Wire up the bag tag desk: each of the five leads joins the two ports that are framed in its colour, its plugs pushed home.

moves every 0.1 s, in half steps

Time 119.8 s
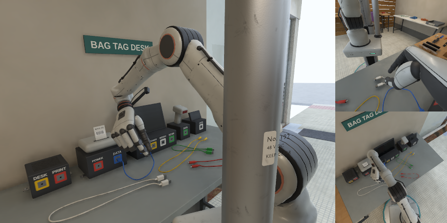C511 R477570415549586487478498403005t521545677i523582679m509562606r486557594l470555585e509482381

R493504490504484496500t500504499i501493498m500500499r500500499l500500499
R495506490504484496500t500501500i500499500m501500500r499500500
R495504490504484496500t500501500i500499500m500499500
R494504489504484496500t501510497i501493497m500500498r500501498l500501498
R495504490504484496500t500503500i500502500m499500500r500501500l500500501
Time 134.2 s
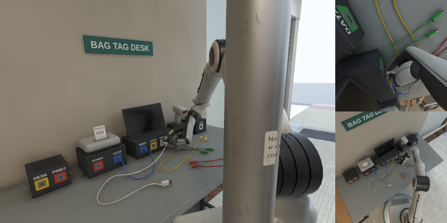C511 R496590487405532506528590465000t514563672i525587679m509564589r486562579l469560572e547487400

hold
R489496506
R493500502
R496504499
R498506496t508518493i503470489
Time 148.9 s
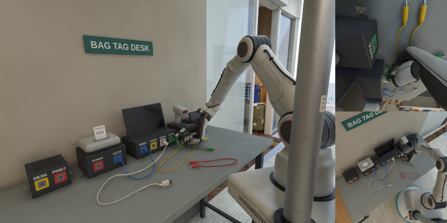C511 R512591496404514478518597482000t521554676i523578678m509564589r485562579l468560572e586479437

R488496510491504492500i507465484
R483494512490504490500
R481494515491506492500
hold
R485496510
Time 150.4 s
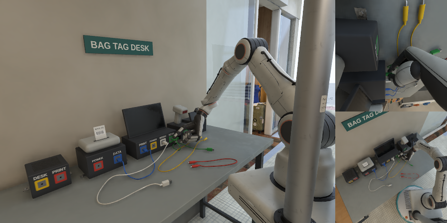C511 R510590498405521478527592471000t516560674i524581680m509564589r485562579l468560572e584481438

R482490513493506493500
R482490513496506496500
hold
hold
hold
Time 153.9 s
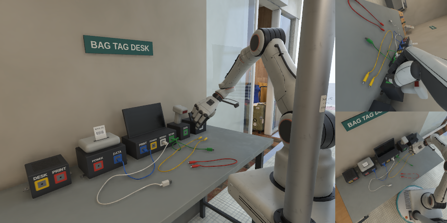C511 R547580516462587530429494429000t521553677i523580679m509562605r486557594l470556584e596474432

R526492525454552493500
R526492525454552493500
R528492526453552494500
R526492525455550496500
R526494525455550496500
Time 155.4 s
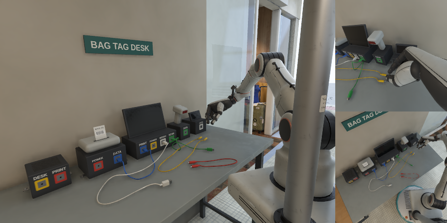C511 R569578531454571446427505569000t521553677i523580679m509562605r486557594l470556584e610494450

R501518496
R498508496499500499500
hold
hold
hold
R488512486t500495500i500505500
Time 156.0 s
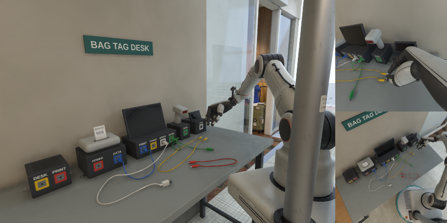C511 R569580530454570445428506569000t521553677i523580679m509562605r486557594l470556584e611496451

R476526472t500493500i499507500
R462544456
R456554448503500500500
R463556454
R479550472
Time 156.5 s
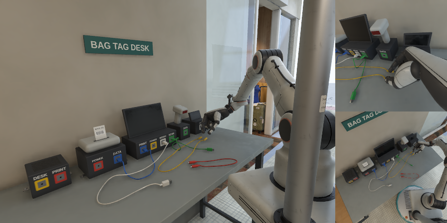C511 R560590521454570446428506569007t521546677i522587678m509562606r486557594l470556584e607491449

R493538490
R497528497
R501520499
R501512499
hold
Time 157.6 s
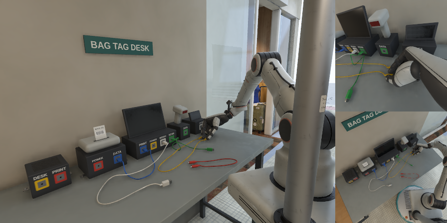C511 R558598519453570446428505569000t522552677i523581679m509562606r486557594l470556584e607494451

Rt500505500i501493500
Rt500504498i501494498
Rt501512495i502487494m500500496r500500496l500500497
R500502497t501521492i503480491m500499495
Rt502520493i503482493r500500496l501501496
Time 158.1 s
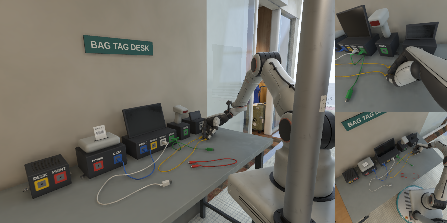C511 R558598519453570446428506569000t522554676i523577678m509562602r486557591l470556582e607494451

Rt502521492i503481492m500500495r500500496l501501496
Rt502521492i503480492m500500495r500500496
Rt502522492r500501496l500501497
R501504499i504480492m500500496r500501496l500501497
Rt502520493i503481493m500500496r500501496l500501497
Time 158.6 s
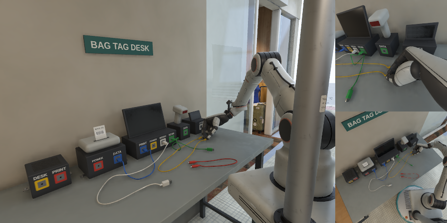C511 R558598519453570446428506569000t522556676i523576678m509562596r486557586l470557577e607494451

Rt501515495i502487495m500500496r499501496l500501497
Rt500508498i501494498m500501497r499502498
Rt499502499i500499499m500501501r499502500l500500501
Rm500500504r500500503l501499503
R500506497500498500500m500500505r500499504l501498504
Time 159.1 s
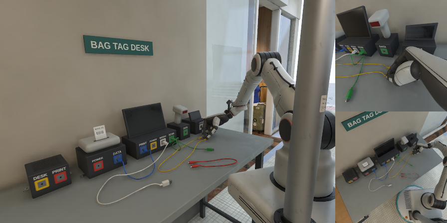C511 R558598519453570446428505569000t523557676i524573677m509562594r486559583l469558575e607494450

R503504494m500500504r500499504l501499503
R508502491501496499500i500498500m500500503l501499502
R515502484501492499500r500500502
R520504475500490500500l500500501
R523504470499490499500t500504499i500497499
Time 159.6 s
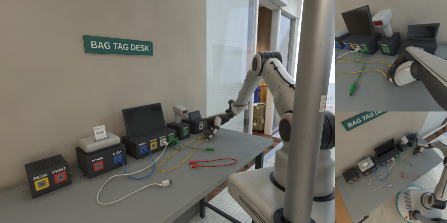C511 R560597517456571445425505566000t522557675i524574677m509562599r486558587l470556579e608493450

R524504462499486499500t500505499i501495498m500500499r500500499
R524504460499484499500t500506498i501494498l501500499
R496500507500504500500t501508498i501493498m500500498r500500498
Rt501509497i501492497m500500498l501501498
Rt500507498i501494498r500501498
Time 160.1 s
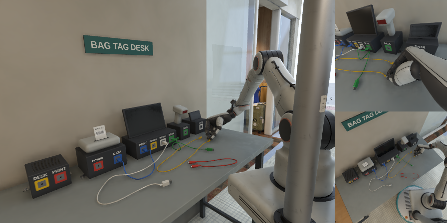C511 R563597514458571443423505564000t522558675i524573677m509562597r486558586l470556578e608493450

Rt500505498i501495498
Rt500502499i501499499m500500501r500500501l500500501
Rt500502499i500498499
Rt500499500i500501500m500500503r500500503l500499502
R500498497t500493501i499507501m500498505r500498504l500500502
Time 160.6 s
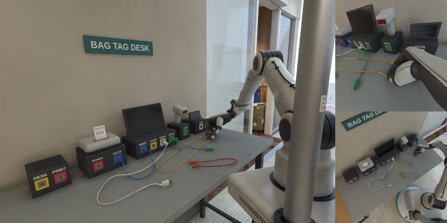C511 R563597514458571443423505564000t522557675i524575677m509562598r486559587l469557579e608493450

R497500492t499490501i498511501m500500508r500497505l500500502
R495502487t499491501i498510501m500499505r500498505l500500502
R497504489m500501503l500500502
R500504492t500498500r500501502l500500502
R504504490i500501500l501500502
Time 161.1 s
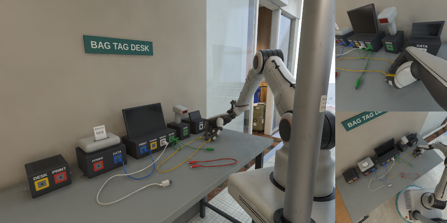C511 R562598512458571443423505564005t521547676i522586678m509562605r486556593l469557582e608491449

R509502484
R516500477l501499501
R520500472l500499501
R520500472l500499501
R516498477
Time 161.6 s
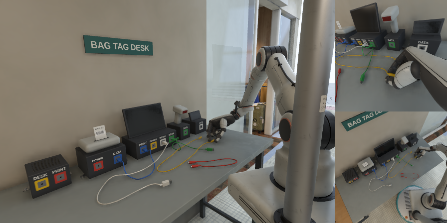C511 R566598506458571443423505564006t521547676i522586678m509562605r486557594l470556584e610488446

R508488488
R500474500
R503456506
R509438505
R514414505
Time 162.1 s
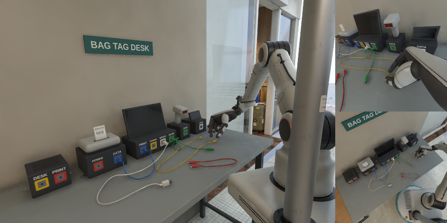C511 R568589505458571443423505564006t521547676i522586678m509562605r486557594l470556584e610484442

R514392508
R513394509
R510414507
R506454503
hold
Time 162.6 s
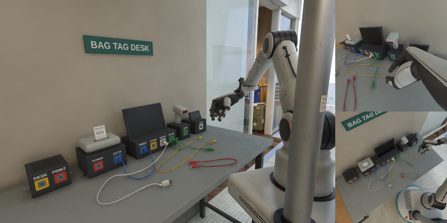C511 R571565508458571444423505564006t521547676i522586678m509562605r486557594l470556584e610476434

hold
hold
Ri500501500
Rt500492502i499511502
Rt500472504i498532504
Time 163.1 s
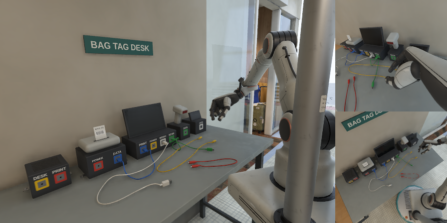C511 R571565508458571443423505563009t521545677i522588679m509562605r486557594l470556584e610477434

Rt500452502i499546501
Rt501452498i500549495
Rt500464495
hold
Rt500493498
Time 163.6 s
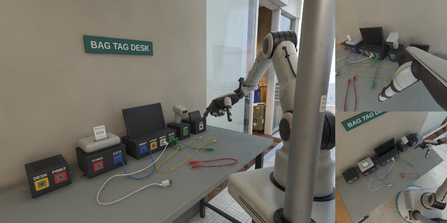C511 R571565508458571443423505563095t521488676i521646677m509562605r486557594l470556584e610477435

hold
hold
hold
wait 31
R501500499499504501500t500501500i500495501
R501502499497512503500t500506501i500487502
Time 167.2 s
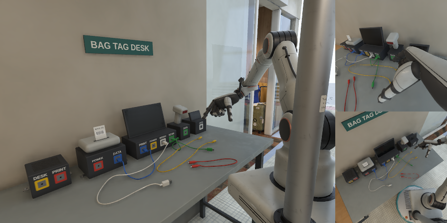C511 R571565508457570443424505564098t522485675i521647676m509562605r486557594l470556584e610477434

R503504497494524503500t500511501i500482501
R504504496493534504500t500515501i500485501
R507506493492542506500t499513500i500488500
R507506493492548506500t499512500i500487500
R504506493492550503500t500512500i500488500
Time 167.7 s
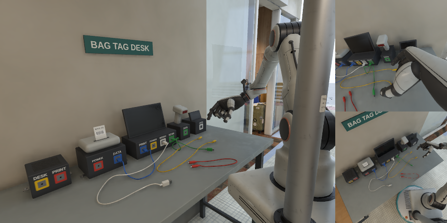C511 R571566507437564456448508585067t521504677i521622678m509562605r486557594l470556584e611470425

R503506491492550500500t500512500i500488494
R501504490493550499500t500511500i500488486
R501504490493550496500t500509498i502488480
R498504490496550493500t500509492i502489485
R495506490497548492500t501511485i502490493
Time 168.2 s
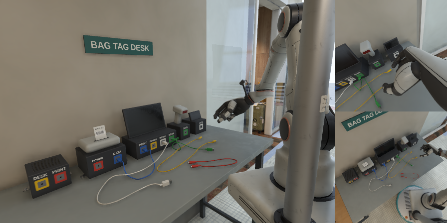C511 R571568507423562486494515599039t521521674i523601658m509562605r486557594l470556584e607460406

R497506489497546489500t501508485i502490498
R495504490498544487500t501505489i502489500
R494502492500544486500t501507492i501488500
R491504492498542484500t502511495i501490500
R490504493495540485500i500495500
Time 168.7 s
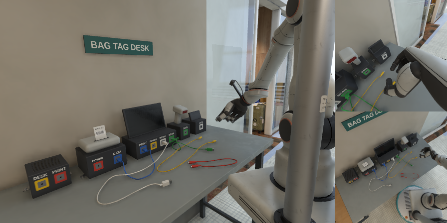C511 R570570506431570516537516592016t523535656i525584657m509562605r486557594l470556584e601456386

R490504496495540485500t501507499i500497500
R490504496494540486500t500508500
R489506495494538486500t500510500
R489506498494538486500t500500499i500498499
R487506499494538486500t501501498i501495498m500500499r500500499l501500499
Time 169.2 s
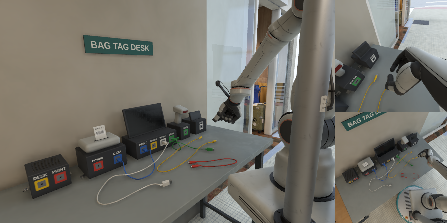C511 R570572506450580534570514570003t524548655i526581657m509562605r486557594l470556584e600455379

R487506499494538486500t500501500i500499500m499500500r499500500l501500500
R487506499491538486500t500505501
R486506500488540486500t500505501l500500501
R486506503487542488500t500503499i500498499
R486508503487544491500t500506497i501494497m500500496r500501496l500500497
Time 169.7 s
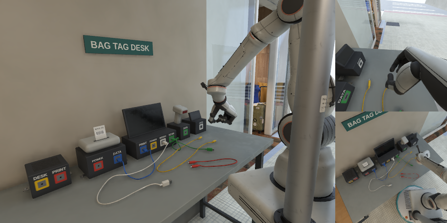C511 R569573505474587541591508541000t525551655i526580657m509562605r485557594l470556584e594456389

R486508503487544493500t500502500i500501500m500500501r500501500l501500500
R487506505487546496500r500500501
R490506505487546496500l500500502
R490508505487548499500l500500501
R489508506489548500500m499500500
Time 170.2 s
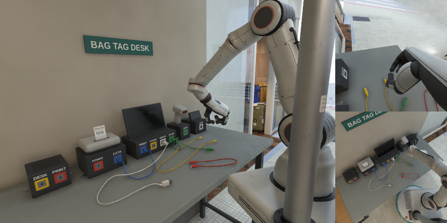C511 R568575505498593536600505492000t525553654i526580656m509562606r486557594l469556585e583462405

R493506507489548503500
R493508507487550505500
R493506507489550506500
R496506507489548506500i501500500
R497508509489548509500
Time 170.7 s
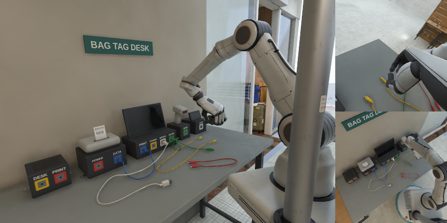C511 R567577505509597523585505447000t525553654i526580657m508562606r486557594l470556585e576471421

R500510508488548510500
R500510508486548509500
R500514508486546509500
R502522507489536509500
R503526506492522506500
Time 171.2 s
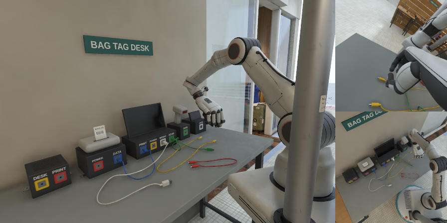C511 R567580505509599507555501417000t525553654i527580657m508562606r486557594l470556585e576482436

R503520503494510503500i499500500m501500500
R503512503
R501506501
Ri499500500
hold
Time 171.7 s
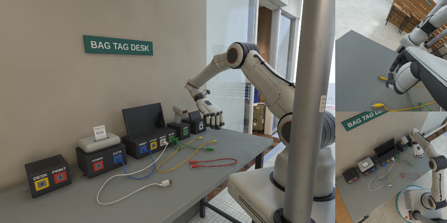C511 R567583506508600504551500414000t525553654i526580657m509562606r486557594l470556585e576485439

hold
R497526497500498500500t500494500i499506500
R496554496501496501500
R497572497502490504500
R498574496504488507500i500501500
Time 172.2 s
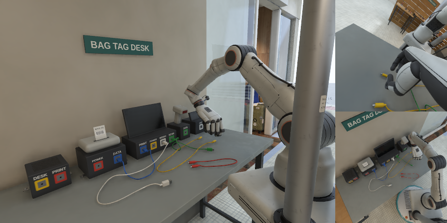C511 R566593506506600505554501416005t525547655i525586657m509562606r486557594l470556585e574487440

R500562497504490507500
R501540499
R501524499
R501514499
R501506499
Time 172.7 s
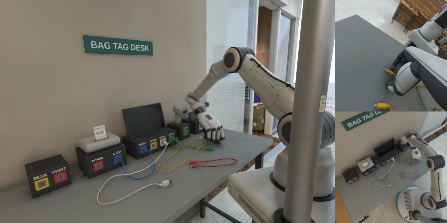C511 R566604505503600507558504419006t525547654i525586657m509562606r486557594l470556585e574489441

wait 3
R500502500
R500506500
R501508499
R501500499i499501501
R500498500
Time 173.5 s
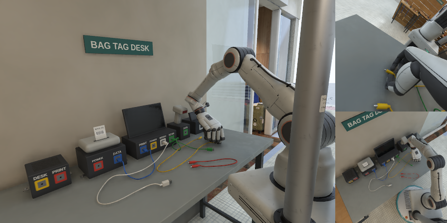C511 R566604505503600507558504419005t525547654i525585656m509562606r486557594l470556585e574489441

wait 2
Ri500501501
hold
R501502499t500505500i501496500
Ri500495500
Ri500495500
R501502499t500503500i500495500
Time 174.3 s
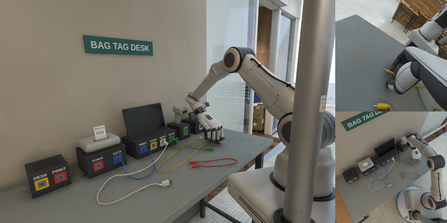C511 R566604505503600507558504419000t525551654i526582656m509562606r486557594l470556585e574489441

Ri501495500
Rt500498500i500499500
Rt501509495i502491495m500500498r500500498l501500498
Rt503520489i504482489m500499495r500500496l501500496
Rt504527484i505476484r500500496
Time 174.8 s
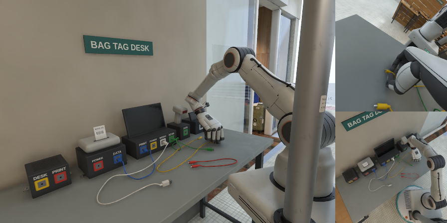C511 R566604505503600507558504419000t525553653i526579656m509561603r486557592l470556583e574489441

Rm500500495r500500496l501501496
Rt504526486i506475484m500500495r500500496l501501496
R501496499r500501496
R501488499m500500496r500501496l500501497
R501476499m500500496r500501496l500501497
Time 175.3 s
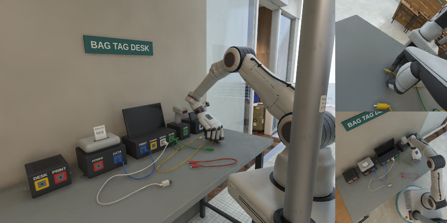C511 R566603505503600507558504419000t525554653i526579656m509561596r486557586l470557577e574488441

R500460500
R500434500i506475483m500501496r500501496l500501497
R500402497
R493382493500494500500
R478374485499488499500m500502498r499502498l500501499
